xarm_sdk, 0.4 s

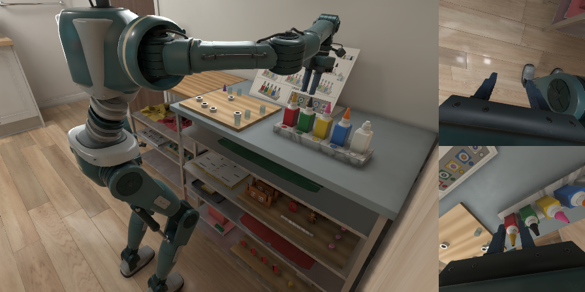R 524 -419 1018, -11 3 -99, -31 -95 1, 28. L 144 290 462, -1 0 -100, -1 -100 0, 61. Base. Camera -311 -790 1309, 61 59 -53, 70 -71 1
right.set_servo_cartesian([523.7, -418.8, 1017.7, 179.7, 6.4, -17.9])
right.set_gripper_position(214)
left.set_servo_cartesian([143.6, 289.9, 462.2, 179.7, 0.7, -0.5])
left.set_gripper_position(474)
base.move(0.0, 0.0, 0.0)

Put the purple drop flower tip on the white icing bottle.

right.set_servo_cartesian([550.7, -321.2, 1003.6, 179.9, 10.0, -34.8])
left.set_servo_cartesian([143.6, 289.5, 462.3, 179.7, 0.7, -0.5])
